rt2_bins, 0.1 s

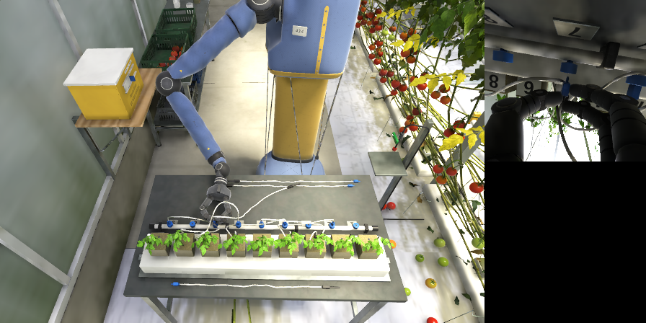R 885 -350 871, 99 5 -13, -6 99 -11, 3, tips 0 -16 159, 15 15 161, -15 5 160. Base. Camera 1507 -84 2056, -63 -13 -77, -15 99 -4

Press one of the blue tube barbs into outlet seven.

0 128 128 126 128 128 128 255 128 128 128 128 128 128 128 128 128 128 128 128
